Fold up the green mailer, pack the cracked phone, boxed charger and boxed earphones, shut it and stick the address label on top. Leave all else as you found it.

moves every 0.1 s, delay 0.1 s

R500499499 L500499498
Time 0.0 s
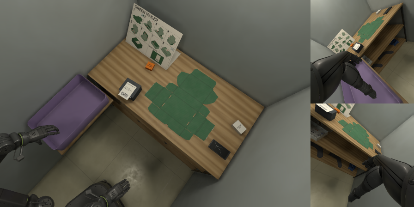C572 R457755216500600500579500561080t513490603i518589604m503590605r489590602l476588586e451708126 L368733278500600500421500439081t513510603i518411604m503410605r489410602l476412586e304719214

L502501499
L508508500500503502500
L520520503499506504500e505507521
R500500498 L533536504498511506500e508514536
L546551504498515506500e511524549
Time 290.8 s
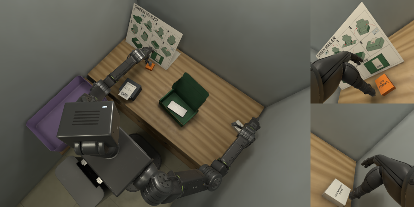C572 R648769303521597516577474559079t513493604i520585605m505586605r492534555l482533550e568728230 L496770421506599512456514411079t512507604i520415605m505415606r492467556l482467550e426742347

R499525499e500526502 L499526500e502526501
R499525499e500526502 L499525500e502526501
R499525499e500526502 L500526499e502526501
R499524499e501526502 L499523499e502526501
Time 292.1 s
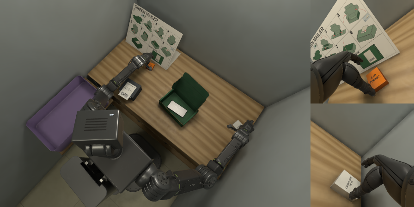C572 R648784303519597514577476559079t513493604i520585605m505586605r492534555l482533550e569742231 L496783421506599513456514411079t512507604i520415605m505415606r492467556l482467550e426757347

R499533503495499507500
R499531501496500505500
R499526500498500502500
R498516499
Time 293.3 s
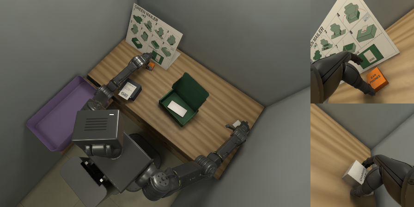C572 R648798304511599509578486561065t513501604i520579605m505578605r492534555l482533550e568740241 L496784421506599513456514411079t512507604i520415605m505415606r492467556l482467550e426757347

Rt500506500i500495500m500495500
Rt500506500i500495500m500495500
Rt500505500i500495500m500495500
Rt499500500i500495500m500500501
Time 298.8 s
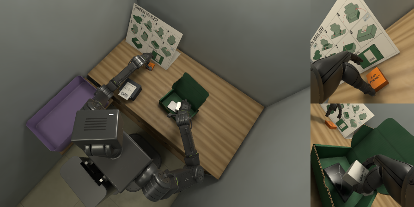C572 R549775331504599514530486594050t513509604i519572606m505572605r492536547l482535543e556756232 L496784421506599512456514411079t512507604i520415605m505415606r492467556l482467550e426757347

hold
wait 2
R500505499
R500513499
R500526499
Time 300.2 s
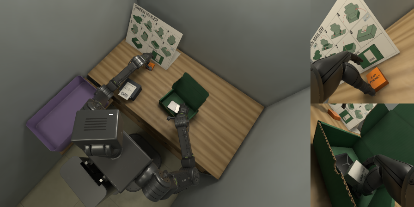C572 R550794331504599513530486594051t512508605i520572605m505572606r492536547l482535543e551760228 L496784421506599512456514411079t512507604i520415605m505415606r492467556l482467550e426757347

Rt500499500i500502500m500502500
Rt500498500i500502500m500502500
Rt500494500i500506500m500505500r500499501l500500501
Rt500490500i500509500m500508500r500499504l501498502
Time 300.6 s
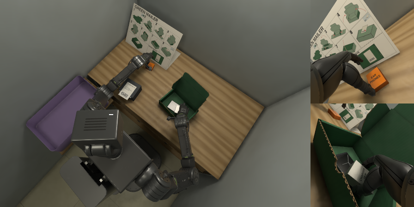C572 R550794331504599513530486594056t512506605i520575605m505575606r492536547l482535543e551760228 L496784421506599512456514411079t512507604i520415605m505415606r492467556l482467550e426757347

Rt500492500i500506500m500506500r500499503l500498504
Rt500496500i500501500m500502500r500499506l500499503
Rl500500502
Rt500501500l500500501
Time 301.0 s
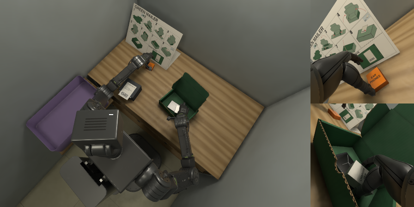C572 R550794331504599513530486594071t512497605i520581606m505581606r492534552l482533546e551760228 L496784421506599512456514411079t512507604i520415605m505415606r492467556l482467550e426757347

Rr500500502l500500501
Rl500500501
Rl500500501
Rl500500501
Rl500500501
R500495499l501500501 L500503499
R500487499l501500502 L500511499
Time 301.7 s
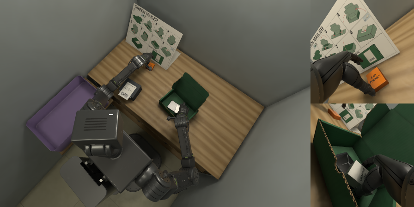C572 R550794331504599513530486594070t512498605i520580606m505580606r492534555l482533549e551760228 L496784421506599513456514411079t512507604i520415605m505415606r492467556l482467550e426757347

R500473499 L500520498
R499458499l500500501 L500527498
R500450493500498501500t500504500i500496500m500496500 L500530498
R502452483502495502500e521483490 L500530499
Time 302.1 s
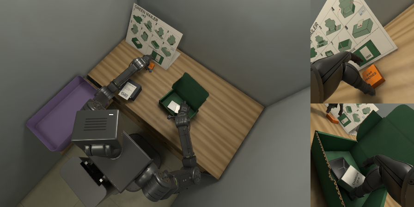C572 R550782331504599514530486594068t512499605i520579606m505580606r492534555l482533550e554758230 L496792421506599512456514411079t512507604i520415605m505415606r492467556l482467550e426758345

R505461469504491505500t500504500i500496500m500496500 L500524499t500495500i500505500m500504500
R508472455506486508500t500506500
R515482448508483510500t500501500 Lt500495500i500505500m500504500
R524490447508482510500t500507500i500497500m500496499l500500499 L499500498t500496500i500505500m500504500
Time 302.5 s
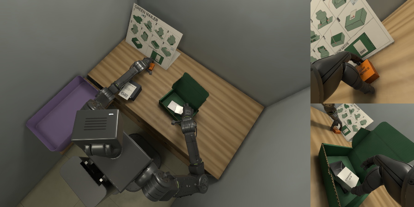C572 R552771319494598520518482597058t512505605i520576606m505576606r492534555l482533550e562750215 L496799421506599512456514411069t512502605i520421605m505419606r492467556l482467550e427760344

R535496451508482510500t500498500i501500500m500500499l501500500 Lt500495500i500505500m500504500
R545501456508483510500t500498500m500501500l501500500 Li500505500m500504500
R547503465508486509500i500501500l500500501 Lt500496500i500505500m500505500
R541503474507490507500 Lt500495500i500505500m500505500
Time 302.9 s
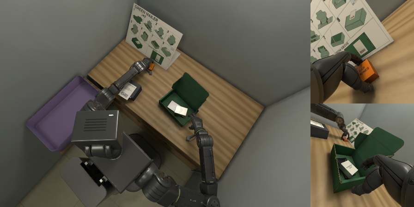C572 R564771304479594525500474597059t512504605i520575606m505576605r492534555l483533550e567735196 L496799421506599513456514411059t512497605i520426605m505424606r492467556l482467550e427760344

R528502483505494505500 Li500505500m500505500
R514500491 Lt500496500i500505500m500505500
Lt500501500i500499500m500505500
Lt501500500i500501500m500501500
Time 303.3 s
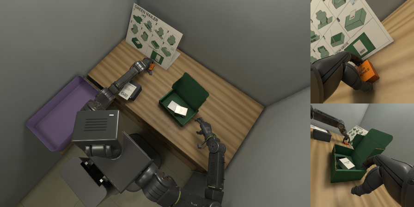C572 R571771300473592528496470595060t512503605i520575606m505576605r492534555l482533551e567733194 L496799421506599513456514411053t512495605i520430605m505429606r492467556l482467550e427760344

Lt501490500i500504500m500503499r500500499l501500499
Lt501479498i499510499m500507498r500500497l501500498
Lt501473496i499512499m500511497
Li499512499l500500498
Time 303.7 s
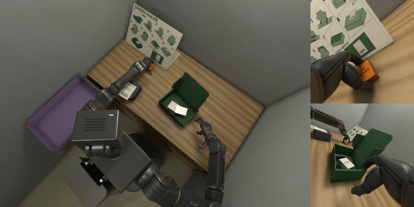C572 R571772299473592528496470595060t512503605i520575606m505576605r492534555l482533551e567733194 L496799421506599513456514411050t513492604i520430605m505430605r492467553l482467548e427760344

Lt501474496i499514499m500513498r500500498l500500498
Lr500500498
Li499514498r500500498l501500498
hold
Lr500500498l500500498
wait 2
L500491499r500499498l500499498
L500481499
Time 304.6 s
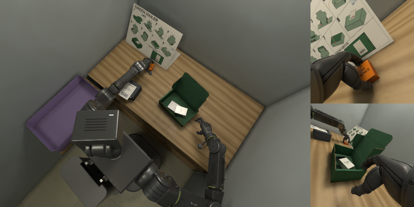C572 R571772299473592528496470595060t512503605i520575606m505576605r492534555l482533551e567733194 L496799421506599512456514411049t512493605i520431605m505431605r492467549l482467545e427760344

L499467499
L499459496500501500500
L498458481500505500500r500499499l500499500
L498462462500510500500
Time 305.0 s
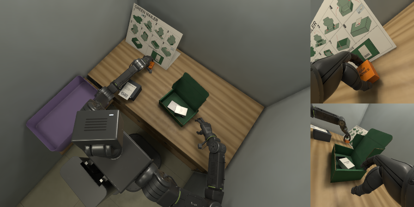C572 R571772300473592528496470595060t512503605i520575606m505576605r492534555l482533551e567733194 L496788420506599513456514411049t512493605i520431605m505431605r492466548l482466543e425758346

L497469446500513500500
R498499499 L496474437499514500500
L497479432499514500500t503474495r499499500
L499483430499514500500e472501487
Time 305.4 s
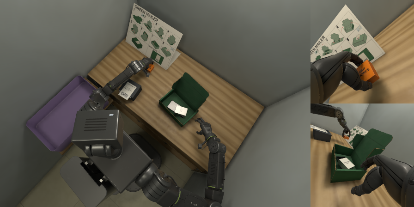C572 R571771299473592528496470595060t512503605i520575606m505576605r492534555l482533551e567733194 L495777403508599512444515419049t512493605i520431605m505431605r492465547l482465543e415760341

L502486430499514500500e472493497
L506488430499514500500e473485508
L512492430498514500500e481481517
L519494432498514500500e495483520
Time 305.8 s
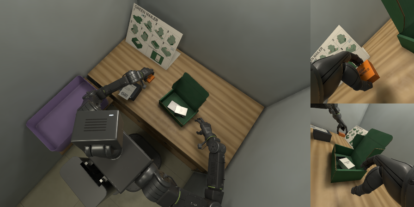C572 R571772299473592528496470595060t512503605i520575606m505576605r492534555l482533551e567733194 L497772379510599512431515429049t513493604i520431605m505431605r491464547l482465543e406756342

L528498436498514500500e514495514
L537501442499514500500e532508504
L548504451499513500500e546516497
L556505460499513500500
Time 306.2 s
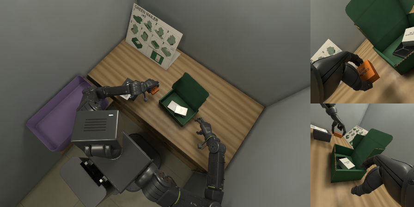C572 R571772300473592528496470595060t512503605i520575606m505576605r492534555l482533551e567733194 L507772358511599509421514440049t513493604i520431605m505431605r491464547l482465543e414757344

L561507472499512500500
L562508481499511499500t501474496
L552507489500508499500
L538505494500506499500
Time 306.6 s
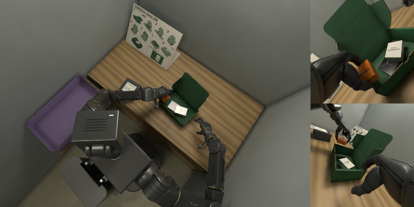C572 R571772299473592528496470595060t512503605i520575606m505576605r492534555l482533551e567733194 L527774349511599507414513451049t513493604i520431605m505431605r491464547l482465543e433761343

L522503497
hold
L502500499
hold
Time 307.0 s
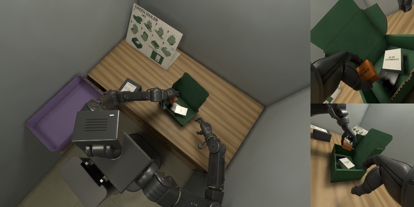C572 R571772299473592528496470595060t512503605i520575606m505576605r492534555l482533551e567733194 L535776348512599506412513455049t513493604i520431605m505431605r491464547l482465543e438761342

hold
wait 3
L498500501
hold
hold
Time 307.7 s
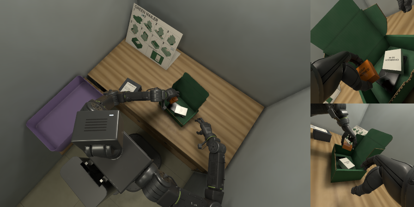C572 R571772299473592528496470595060t512503605i520575606m505576605r492534555l482533551e567733194 L535776348512599506412514455049t513493604i520431605m505431605r491464547l482465543e438761342

hold
L499506499
L499514499
L498526498
L498535498
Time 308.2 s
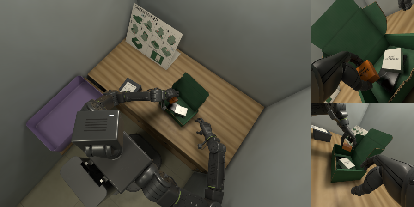C572 R571772299473592528496470595060t512503605i520575606m505576605r492534555l482533551e567733194 L535779348512599506412514455049t513493604i520431605m505431605r491464547l482465543e437762341

L498536499
L498532499
L498525499
L498520499t500480498i499509499m500509498
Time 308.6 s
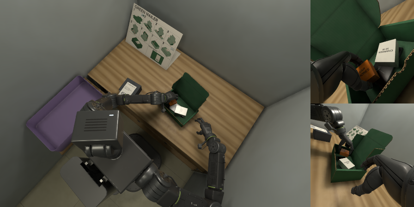C572 R571772299473592528496470595060t512503605i520575606m505576605r492534555l482533551e567733194 L535791347512599506412514455049t513493604i520431605m505431605r491464547l482465543e434764337

L499512500t500493500i500503500m500503500
Lt500501500i500499500m500499500
Li500498500
Lt501501500i500498500m500498500
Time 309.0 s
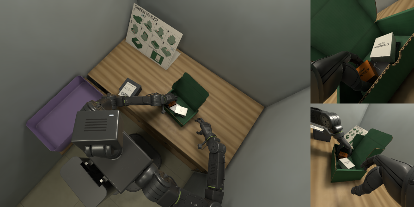C572 R571772299473592528496470595060t512503605i520575606m505576605r492534555l482533551e567733194 L535795347512599506412514455053t512495604i520430605m505430606r491464547l482465543e434764337

Lt500501500i500498500m500498500
Lt500505500i500495500m500494500r500500501l500501501
Lt500508500i500491500m500490500r500501504l500500502
Lt500506500m500492500r500501503l500501503
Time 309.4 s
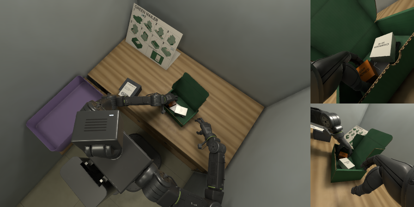C572 R571772299473592528496470595060t512503605i520575606m505576605r492534555l482533551e567733194 L535795347512599506412514455060t512498604i520426605m505425606r491465548l481465544e434764337

Lr500501505l501502503
Lt500499500r500501504l501502504
Lt500499500r500501504l500500502
Lr500500502l500500502
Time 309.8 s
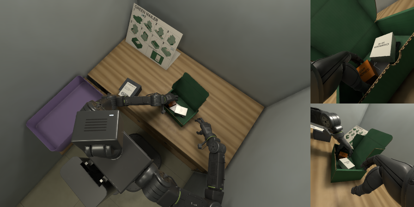C572 R571772299473592528496470595060t512503605i520575606m505576605r492534555l482533551e567733194 L535795347512599506412514455070t512503604i520420605m505419606r491466553l482467548e434764337

Lr500500502
hold
Ll501500501
hold
Re496509502
Re489522504
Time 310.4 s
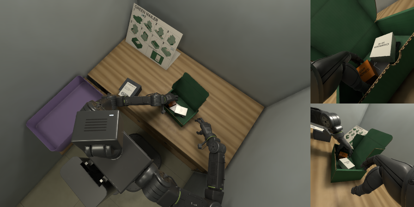C572 R571771299473592528496470595060t512503605i520575606m505576605r492534555l482533551e567733194 L535795347512599506412514455070t512502604i520420605m505419606r491466556l482467550e434764337

Re480535508
R499500500e474543512
R499500500e469546517
Re466547523
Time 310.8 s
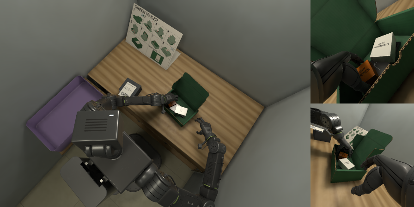C572 R571771300473592528496470595060t512503605i520575606m505576605r492534555l482533551e559746197 L535795347512599506412514455070t512502604i520420605m505419606r491466556l482467550e434765337

Re463546529
Re461543535
Re462538539
Re473526531
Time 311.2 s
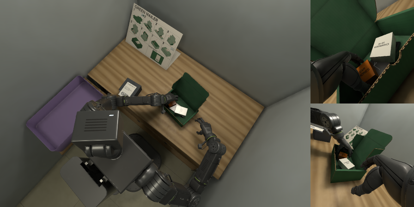C572 R571771299473592529496469595060t512503605i520575606m505576605r492534555l482533551e546761207 L535795347512599506412514455070t512502604i520420605m505419606r491466556l482467550e434764337

hold
hold
hold
hold
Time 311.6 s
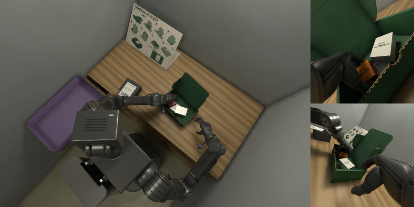C572 R571772299473592528496470595060t512503605i520575606m505576605r492534555l482533551e543764212 L535795347512599506412514455070t512502604i520420605m505419606r491466556l482467550e434765337

L499492499
L499483500
L499468500
L499456499t500497500i500503500m500502500e508491513
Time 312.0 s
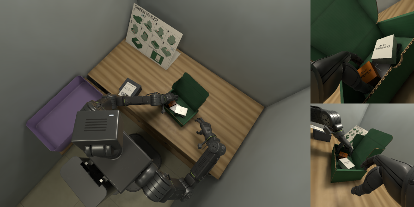C572 R571772300473592528496470595060t512503605i520575606m505576605r492534555l482533551e543764212 L535790347512599506412514455070t512502604i520420605m505419606r491466556l482467550e434764338

L498449496502500497500t500495500i500505500m500508500e507491512
L497448493503500494500t500495500i500505500m500510500e504493509
L496451488506499489500t500495500i500505500m500504500e498499502
L494455483507499485500t500495500i500505500m500504500
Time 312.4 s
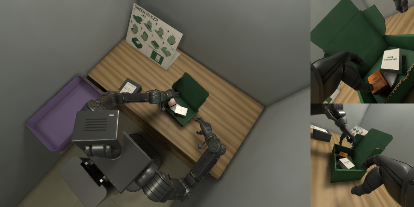C572 R571772300473592528496470595060t512503605i520575606m505576605r492534555l482533551e543764212 L534773346518598510413521455058t513497604i520425605m505427606r491466556l482467550e436762341

L494464483507499486500t500498500i500501500m500501499
L495473486506499488500t500494500i499503500m500505499r500500499
L497484492t500498500i500501500m500501500
L499493496t500493500i500504500m500503500
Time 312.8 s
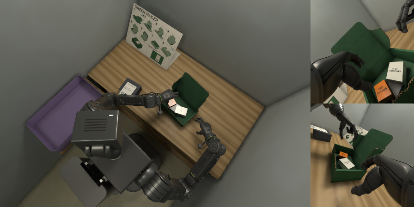C572 R571772300473592528496470595060t512503605i520575606m505576605r492534555l482533551e543764212 L533762341532593517418536456049t513492605i520429605m505431605r491466555l482467550e433763339

Lt500501500i500501500m500499500
Lt500501500m500499500
Li500499500
hold
B496498501
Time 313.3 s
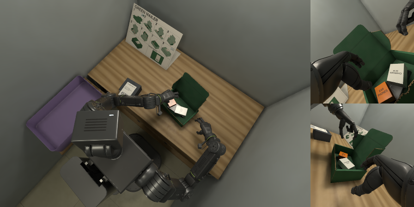C572 R571772300473592528496470595060t512503605i520575606m505576605r492534555l482533551e543764212 L533762341533593517418537456049t513492605i520430605m505430605r491466555l482467550e434763339

B485493504
B472486508
B461480512
B455477513
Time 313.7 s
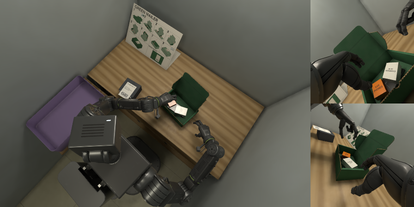C572 R566772291473592527494470595060t512503605i520575606m505576605r492534555l482533551e539764202 L528762332532593518419537454049t513492605i520430605m505430605r491466555l482467550e428763327

B457478513
B466482510
B479489506
hold
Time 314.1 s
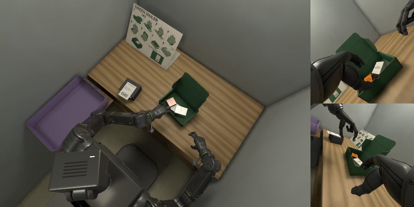C572 R560771276472592527491469595060t512503605i520575606m505576605r492534555l482533551e536764189 L520761316532593520421537452049t513492605i520430605m505430605r491466555l482467550e421763310

hold
hold
hold
hold
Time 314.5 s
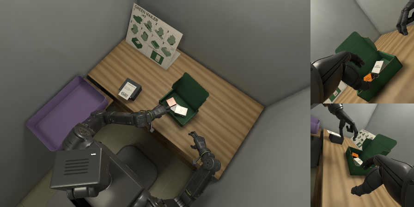C572 R560772278472592526491470595060t512503605i520575606m505576605r492534555l482533551e536764189 L521762318532593519421537452049t513492605i520430605m505430605r491466555l482467550e421763310

hold
hold
hold
hold
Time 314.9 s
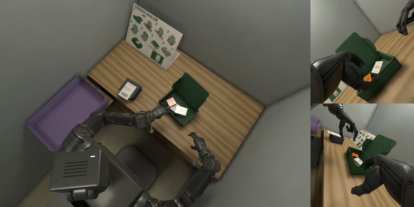C572 R560772278472592526491470595060t512503605i520575606m505576605r492534555l482533551e536764188 L520762317532593519421537452049t513492605i520430605m505430605r491466555l482467550e421763310

hold
hold
R500500510e507497505 L503492503t500499500i500501500
R502502524500501500500e515493511 L508484509501500499500t500493500i500503500m500503500
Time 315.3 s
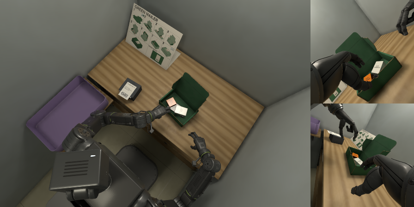C572 R560772278472592527491470595060t512503605i520575606m505576605r492534555l482533551e537764189 L521761317532593519421537452049t513492605i520430605m505430605r491466555l482467550e421763310

R504504541500503500500e524487519 L516471517501499498500t500498500i500502500m500502500
R506505552500504499500e528484527 L522460523502499497500t500494500i500503500m500504500
R505504550500504499500e522487531 L526452527502499496500t500501500i500501500m500501500
R504503541e512492530 L529449529502499496500
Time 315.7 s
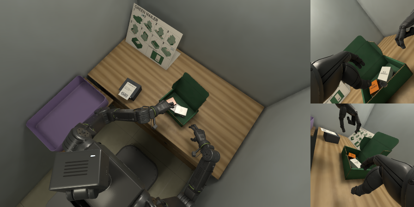C572 R562773294472592527494471595060t512503605i520575606m505576605r492534555l482533551e545760197 L528750324534592521422540452041t513487605i520433605m505433605r491466555l482467550e431759315

R502501525501502499500 L532452531502499496500
L535455532503499497500
L539461533502498497500
L543466534502498497500e537463516
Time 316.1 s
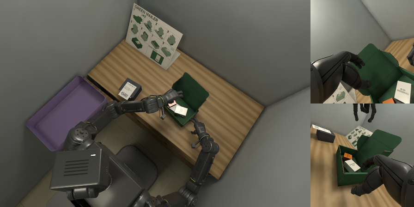C572 R563774300473592528495470595060t512503605i520575606m505576605r492534555l482533551e546759202 L540734336537590523424543452043t512489605i520433605m505433605r491466555l482467550e445749321

L547470536502498497500e534457518
L548474538e529450521
L547481539501498497500e527448518
L544489539e527454510
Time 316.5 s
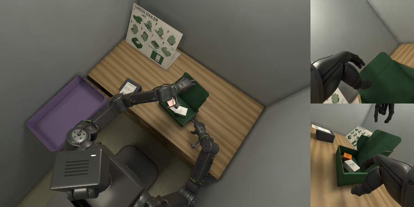C572 R563774300474592528495470595060t512503605i520575606m505576605r492534555l482533551e546759202 L557726348538589525426545451044t512489605i520433605m505433605r491466555l482467550e456733327

L536496533501499498500
L526501525
L514503514
hold
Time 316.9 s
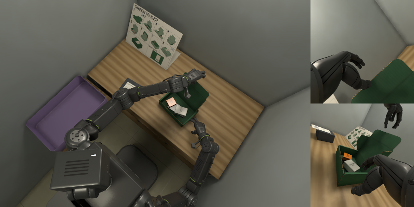C572 R563774300474592528495470595060t512503605i520575606m505576605r492534555l482533551e546759202 L568725358538589526426546450044t512489605i520433605m505433605r491466555l482467550e463724327

hold
hold
hold
hold
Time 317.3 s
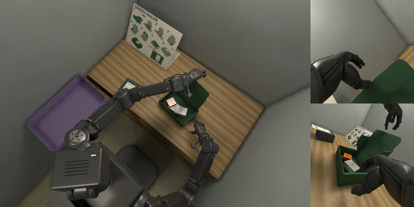C572 R563774300474592528495470595060t512503605i520575606m505576605r492534555l482533551e546759202 L568725358539588526427547451044t512489605i520433605m505433605r491466555l482467550e463724327

R498505501 L497505499
R496511503 L496510497
R494520505 L494519495
R492526506500501500500 L492524493
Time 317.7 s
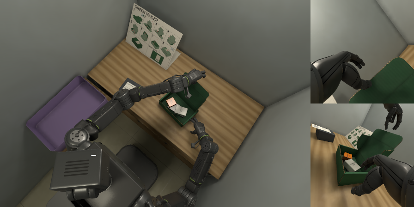C572 R562777301474592528495470595060t512503605i520575606m505576605r492534555l482533551e545760202 L567728358539588526427547451044t512489605i520433605m505433605r491466555l482467550e462726327

R493524504 L492524493
R496518502 L494520494t500497500i500503500m500503500
R498512500 L496512497t500495500i500505500m500505500
R499510500 Li500505500m500505500
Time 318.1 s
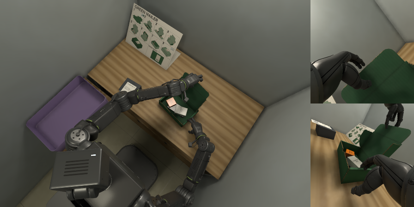C572 R561785303474592528496470595060t512503605i520575606m505576605r492534555l482533551e542761203 L566736356539588526427547451039t513487605i520435605m505435605r491466555l482467550e459731326

R499507499 L498501499t500496500i500505500m500505500
Lt500496500i500505500m500505500
R499505500m499498501 Lt500496500i500505500m500505500
Rm499497501 Lt500496500i500505500m500505500
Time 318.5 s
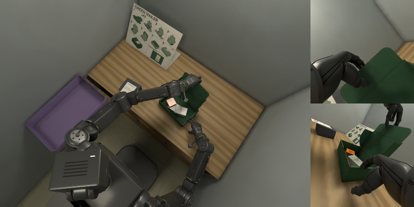C572 R561785302474592530496468595061t512503605i520575606m506578604r492534555l482533551e542762203 L565736356539588526427547451028t513482605i520441605m505441605r491466555l482467550e459732326

Rm499496501 Lt500495500i500505500m500505500
Lt500495500i500505500m500505500
Rm498496502 Lt500495500i500505500m500505500
Rm498495502 Lt500495500i500505500m500505500
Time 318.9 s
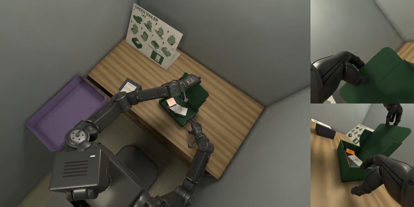C572 R561785302474592530496468595061t512503605i520575606m506578604r492534555l482533551e542762203 L565736356539588526427547451016t513476605i520447605m505447605r491466555l482467550e459732326

Lt500495500i500505500m500505500
Lt500495500i500506500m500505500
Rm498495502 Lt500495500i500506500m500505500
Lt500499500i500501500m500505500
